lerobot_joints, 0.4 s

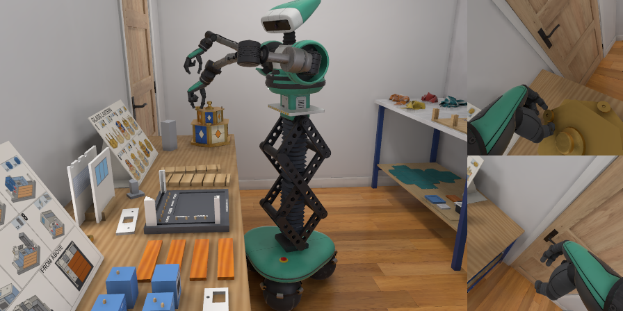R joints 92 101 -69 116 84 -75 25, 399 -452 340, 1 0 -100, 99 -15 1, 38, tips 15 20 124, 24 73 126, 6 73 125, -9 40 66, -21 39 60. L joints 102 12 -104 96 69 -53 56, 451 -138 192, 0 1 -100, -78 63 1, 17, tips 15 -24 124, 15 -70 126, 6 -43 74, -10 -40 66, -21 -39 60. Torso joints 365. Base. Camera 822 1744 513, -27 -92 -30, -96 29 -2
{"right_j1.pos": 92.3, "right_j2.pos": 100.9, "right_j3.pos": -68.8, "right_j4.pos": 116.2, "right_j5.pos": 84.2, "right_j6.pos": -75.5, "right_j7.pos": 25.2, "right_grip.pos": 40, "right_thumb_x.pos": 14.7, "right_thumb_y.pos": 20.1, "right_thumb_z.pos": 124.2, "right_index_x.pos": 23.8, "right_index_y.pos": 73.3, "right_index_z.pos": 125.6, "right_middle_x.pos": 5.9, "right_middle_y.pos": 73.3, "right_middle_z.pos": 125.4, "right_ring_x.pos": -9.5, "right_ring_y.pos": 40.2, "right_ring_z.pos": 65.7, "right_little_x.pos": -20.9, "right_little_y.pos": 39.0, "right_little_z.pos": 59.6, "left_j1.pos": 102.4, "left_j2.pos": 11.6, "left_j3.pos": -104.3, "left_j4.pos": 95.9, "left_j5.pos": 69.0, "left_j6.pos": -52.7, "left_j7.pos": 56.2, "left_grip.pos": 18, "left_thumb_x.pos": 15.1, "left_thumb_y.pos": -24.4, "left_thumb_z.pos": 124.1, "left_index_x.pos": 15.3, "left_index_y.pos": -70.0, "left_index_z.pos": 125.9, "left_middle_x.pos": 6.3, "left_middle_y.pos": -43.4, "left_middle_z.pos": 74.1, "left_ring_x.pos": -10.0, "left_ring_y.pos": -40.2, "left_ring_z.pos": 66.2, "left_little_x.pos": -21.4, "left_little_y.pos": -39.1, "left_little_z.pos": 59.7, "t1.pos": 364.6, "forward.pos": 0.0, "left.pos": 0.0, "turn_left.pos": 0.0}

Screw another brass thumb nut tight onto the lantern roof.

{"right_j1.pos": 92.3, "right_j2.pos": 100.8, "right_j3.pos": -68.8, "right_j4.pos": 116.2, "right_j5.pos": 84.2, "right_j6.pos": -75.5, "right_j7.pos": 25.2, "right_grip.pos": 40, "right_thumb_x.pos": 14.9, "right_thumb_y.pos": 19.4, "right_thumb_z.pos": 124.2, "right_index_x.pos": 24.5, "right_index_y.pos": 72.9, "right_index_z.pos": 125.5, "right_middle_x.pos": 5.9, "right_middle_y.pos": 73.3, "right_middle_z.pos": 125.4, "right_ring_x.pos": -9.5, "right_ring_y.pos": 39.4, "right_ring_z.pos": 64.9, "right_little_x.pos": -21.1, "right_little_y.pos": 39.0, "right_little_z.pos": 59.3, "left_j1.pos": 102.5, "left_j2.pos": 11.2, "left_j3.pos": -104.2, "left_j4.pos": 95.6, "left_j5.pos": 69.6, "left_j6.pos": -53.0, "left_j7.pos": 55.5, "left_grip.pos": 18, "left_thumb_x.pos": 15.3, "left_thumb_y.pos": -24.6, "left_thumb_z.pos": 124.2, "left_index_x.pos": 15.3, "left_index_y.pos": -69.5, "left_index_z.pos": 125.8, "left_middle_x.pos": 6.2, "left_middle_y.pos": -43.5, "left_middle_z.pos": 74.2, "left_ring_x.pos": -9.9, "left_ring_y.pos": -40.2, "left_ring_z.pos": 65.9, "left_little_x.pos": -21.2, "left_little_y.pos": -39.2, "left_little_z.pos": 59.5, "t1.pos": 364.6, "forward.pos": -0.1, "left.pos": -0.1, "turn_left.pos": 0.0}
